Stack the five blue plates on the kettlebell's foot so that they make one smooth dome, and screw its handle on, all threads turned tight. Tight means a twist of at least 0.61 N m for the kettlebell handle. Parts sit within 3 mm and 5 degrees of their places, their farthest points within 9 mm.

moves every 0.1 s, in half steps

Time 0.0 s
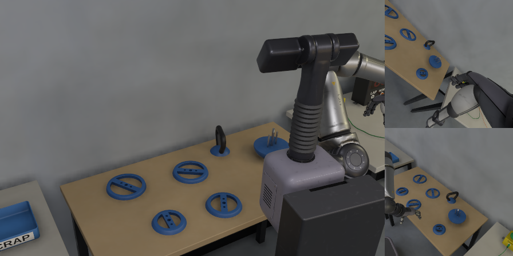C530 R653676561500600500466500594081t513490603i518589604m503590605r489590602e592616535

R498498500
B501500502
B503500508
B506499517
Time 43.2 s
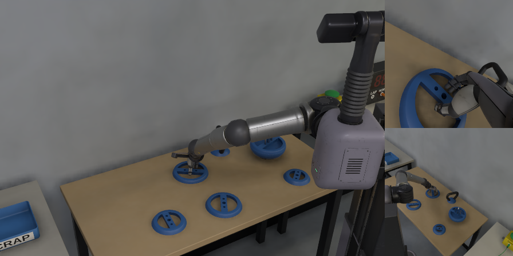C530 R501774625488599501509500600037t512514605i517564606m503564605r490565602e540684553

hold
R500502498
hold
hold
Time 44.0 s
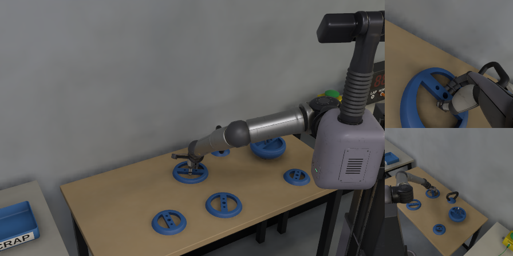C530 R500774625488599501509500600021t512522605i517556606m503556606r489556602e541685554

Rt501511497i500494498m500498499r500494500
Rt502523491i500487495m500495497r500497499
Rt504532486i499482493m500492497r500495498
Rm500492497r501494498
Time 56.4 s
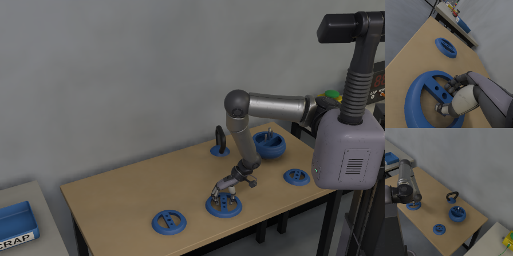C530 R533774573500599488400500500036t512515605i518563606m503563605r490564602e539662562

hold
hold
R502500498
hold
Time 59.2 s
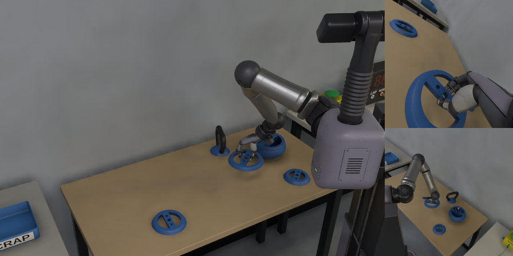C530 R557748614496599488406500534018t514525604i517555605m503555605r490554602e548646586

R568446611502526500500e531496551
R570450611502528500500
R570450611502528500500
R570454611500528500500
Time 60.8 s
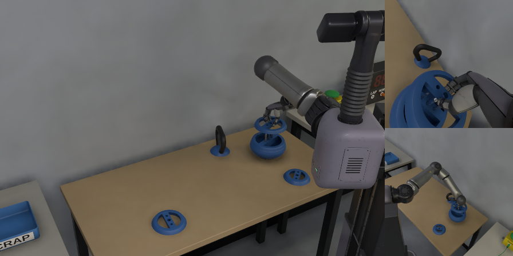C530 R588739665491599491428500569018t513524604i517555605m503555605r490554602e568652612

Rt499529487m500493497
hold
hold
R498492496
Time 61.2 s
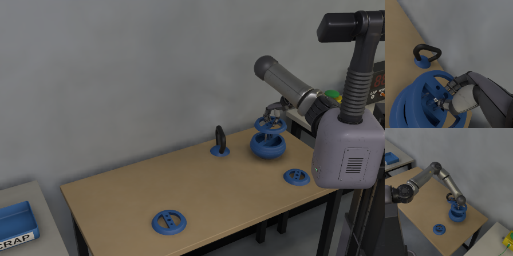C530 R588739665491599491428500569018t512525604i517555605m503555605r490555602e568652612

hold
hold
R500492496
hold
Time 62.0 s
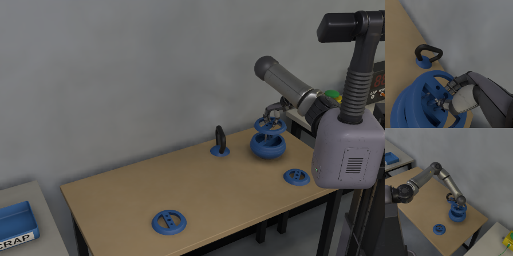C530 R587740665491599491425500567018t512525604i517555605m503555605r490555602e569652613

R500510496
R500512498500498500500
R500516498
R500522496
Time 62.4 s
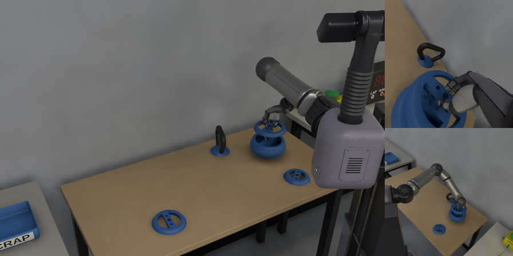C530 R587743665491599490424499565018t512525604i517555605m503555605r490555602e570654614

R500528496
R502532496
R500536498
R500538498
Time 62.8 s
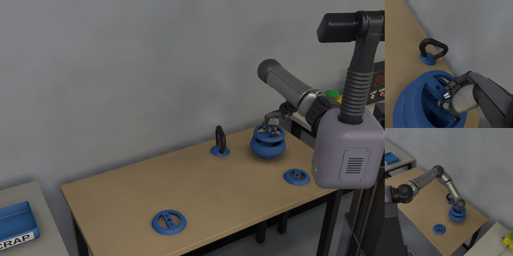C530 R587750665491599490424500565018t512525604i517555605m503555605r490555602e572657616

R502532498
R502522496
R502516496
R500510496
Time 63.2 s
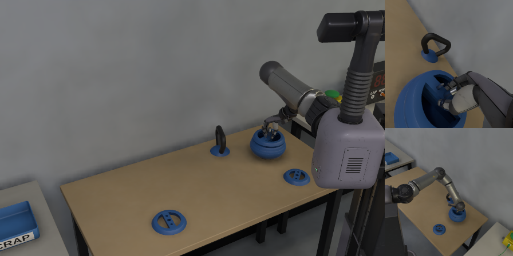C530 R587755665491599490424500565018t512525604i517555605m503555605r490555602e574659618

R500506498
hold
hold
Rt502529487m501492497
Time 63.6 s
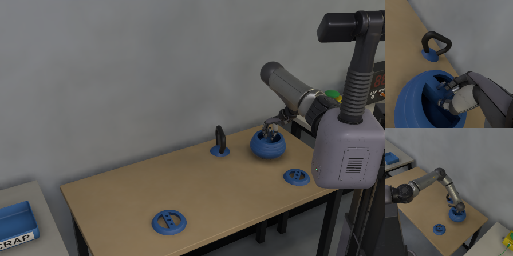C530 R587756665491599490424500565018t512525604i517555605m503555605r490555602e575660619

hold
hold
R500498496t500515495i501491497m500496498r500497499
R500500496t499500500i500499500m499500500r500499500
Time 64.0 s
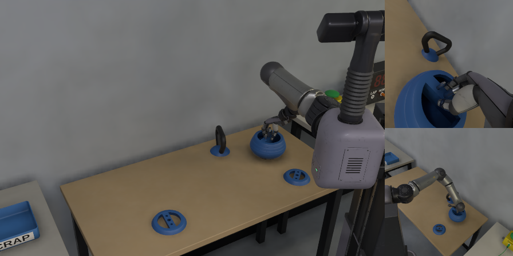C530 R587756665491599491424499565019t512524604i517556605m503556605r489555602e575660619

Rt500499500i500502500m500502500r500502500
Rt500498500i499503500m500503500r500503500
Rt500497500i500503500m500504500r500504500
Ri500503500
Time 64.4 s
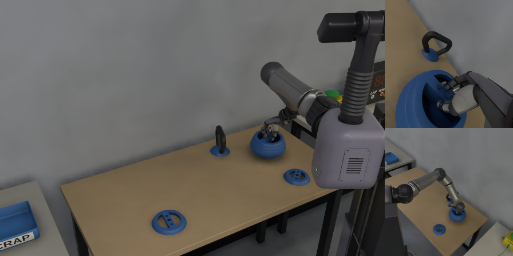C530 R588756664491599491424499565026t512521605i517559606m502560605r489559602e575660619

Rt500497500i500501500m501500500
hold
Ri501499500
R500496498t501498500i501501500m500502500r500502500
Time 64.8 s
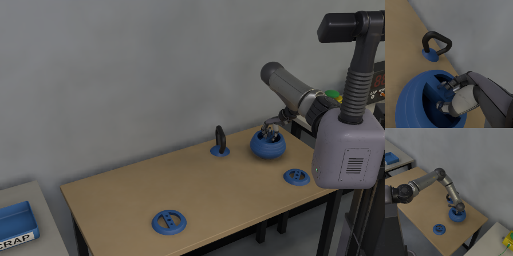C530 R588756664491599491424500565028t512519604i517560606m503559605r489560603e575660619

R500482498
R500466498
R498440498
R495420493500498500500
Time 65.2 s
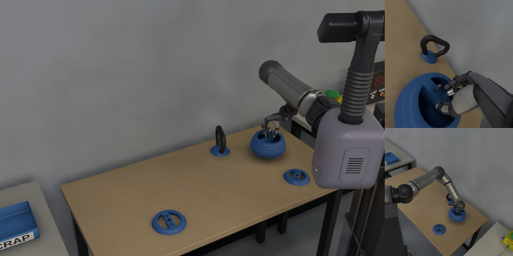C530 R588750665491599491424499565031t513517605i518561606m503561605r489562603e574658617

R478414476500494500500
R458424452500486500500
R433454425500480500500
R418482408500474500500
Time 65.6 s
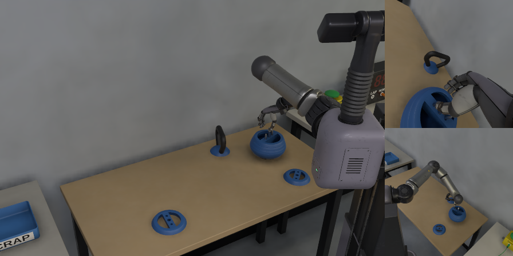C530 R580739657492599490419499559031t513517605i518561606m503561605r489562603e565651610

R409502399500472500500
R407510397500472500500
R407510397500472500500
R407510397500472500500
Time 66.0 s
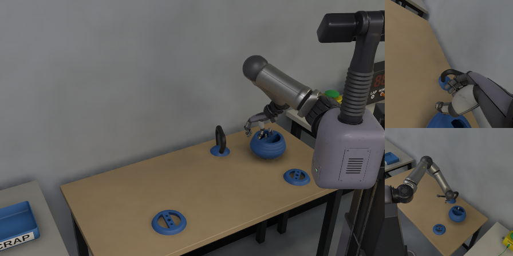C530 R565741640494599489411499546031t513517605i518561606m503561605r489562603e556647599

R407510397500472500500
R408512395498470500500
R408512395498470500500
R408510395500470500500
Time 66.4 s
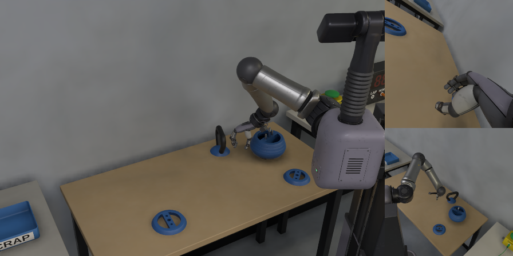C530 R549743623496599488405500530031t513517605i518561606m503561605r489562603e550643586

R409510397500472500500
R409512397500472500500
R409516397500472500500
R409522397500472500500
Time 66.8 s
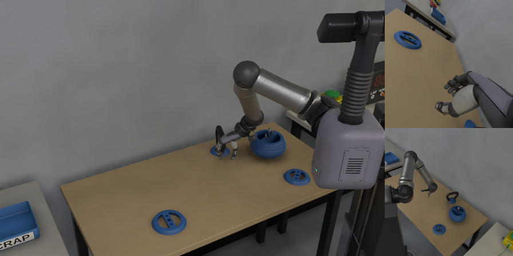C530 R534746606498599488401500514031t513517605i518561606m503561605r489562603e546641573

R409526397500472500500e483514428
R409530399500472500500e483520430
R411530397500472500500
R411530397500472502500
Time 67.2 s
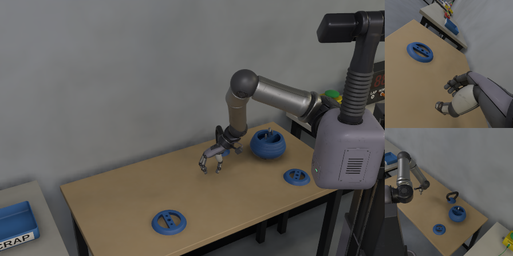C530 R519751589501599488400500498031t513517605i518561606m503561605r489562603e543644561

R411532397500472502500
R411532399500472500500
R411530399500472500500
R411530399500472500500
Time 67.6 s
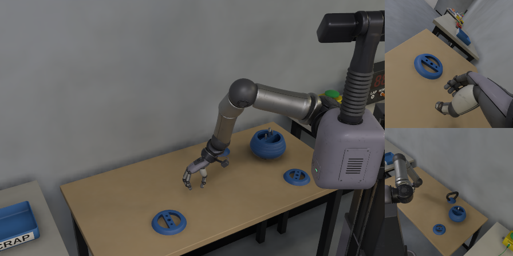C530 R504756572503599488402500482031t513517605i518561606m503561605r489562603e542648553

R411530399500472502500e494540461
R411530399500472502500
R417530404500474502500
R424528412500476500500
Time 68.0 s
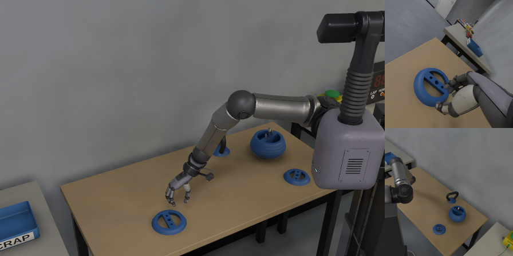C530 R489762556504599488406500466031t513517605i518561606m503561605r489562603e540655548

R440532432500482500500
R457536450500488502500
R475536469500492502500
R487528485
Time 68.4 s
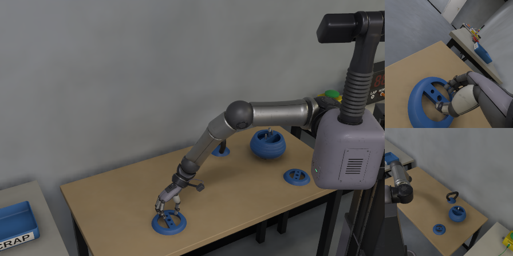C530 R482768548505599489409500459031t513517605i518561606m503561605r489562603e539664547

R496516496
hold
hold
hold
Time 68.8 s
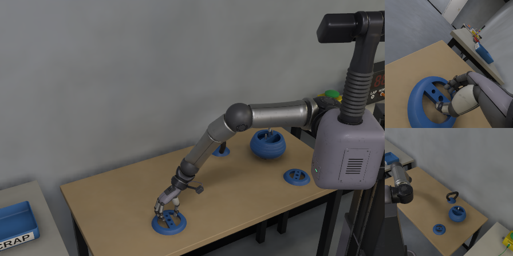C530 R482769548505599489409500459031t513517605i518561606m503561605r489562603e539666547

R502498498
hold
R502498498
R504498500
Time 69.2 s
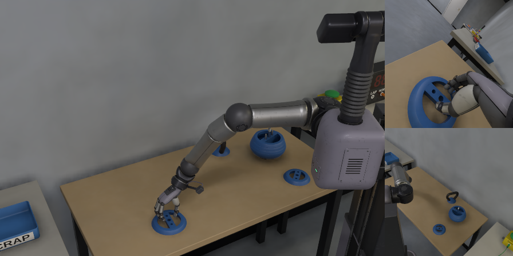C530 R482769548505599489409500459031t513517605i518561606m503561605r489562603e539666547

hold
hold
hold
hold
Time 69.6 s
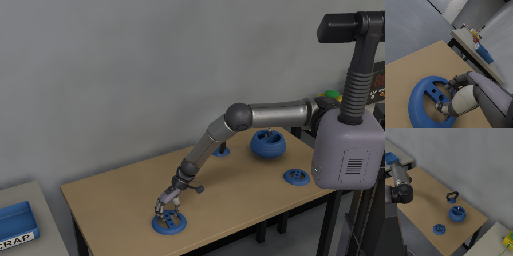C530 R482769548505599489409500459031t513517605i518561606m503561605r489562603e539666547

R500502498
R500506498
R500510496
R500512496
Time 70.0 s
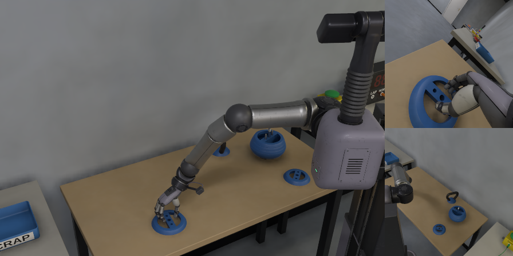C530 R482771548505599489409500459031t513517605i518561606m503561605r489562603e539667547

R500512498
R500512498
R500514498
R502514498
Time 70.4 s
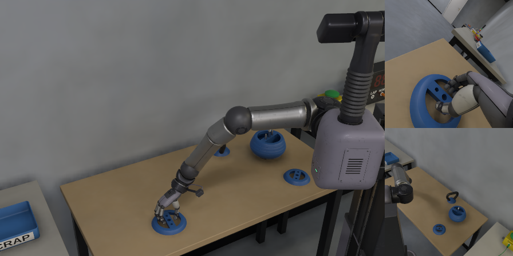C530 R482773548505599489409500459031t513517605i518561606m503561605r489562603e539669548

R500512498
hold
R502504498
hold
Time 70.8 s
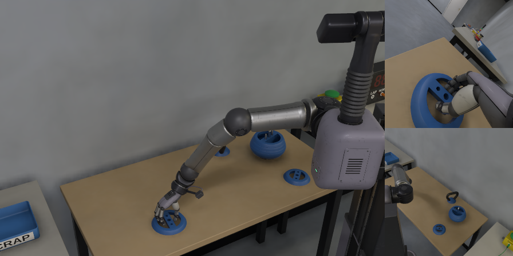C530 R482775548505599489409500459031t513517605i518561606m503561605r489562603e539671548

hold
Rt500501500i500498500m500499500r500498500
Rt500510500i500494500m500491500r500494500
Rt500511500i500494500m500489500
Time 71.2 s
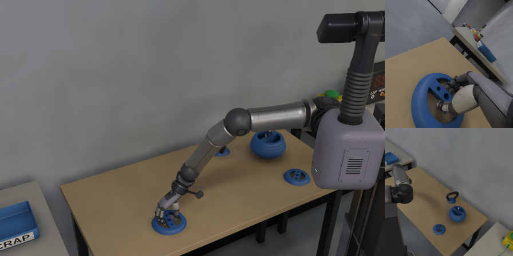C530 R482775548505599489409500459023t513522605i518557606m503557605r489558603e539671548

Rt500505500i500494500m500495500r500494500
Rt500502499i500497499r500493500
Rt501515496i500492498m500496498r500496499
Rt503527490i499486495m501492497r501495498
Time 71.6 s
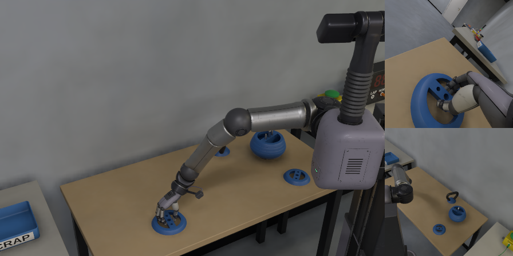C530 R482775548505599489409500459020t513522605i518554605m503555605r489554603e539671548

Rt504534485i499483493m501490496r501494498
Ri499483493r501494498
Ri499482493m500489496
hold
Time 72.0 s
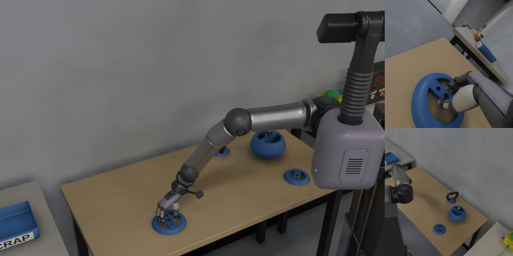C530 R482775548505599489409500458018t513524605i517554605m503555605r490555603e539671548

R502494500
R502486500t504531486i501483494m500490496r500495498
R507470507500504500500t503530487
R517452516500506500500t502529487i500483494m501491496
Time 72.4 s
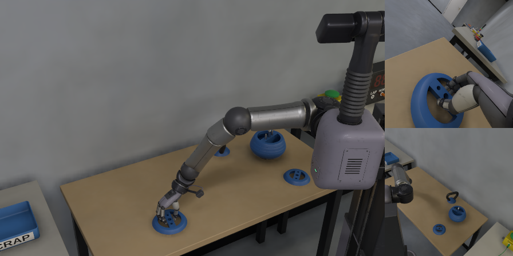C530 R482773548505599489409500459018t514524605i518555605m503554605r489554602e539670548

R537440538500512500500t501528488i499484494r500497499
R560442562502518500500t501527489
R580442586502524500500t501526490i499485495m500492497e507430507
R589448597500528500500i499485495
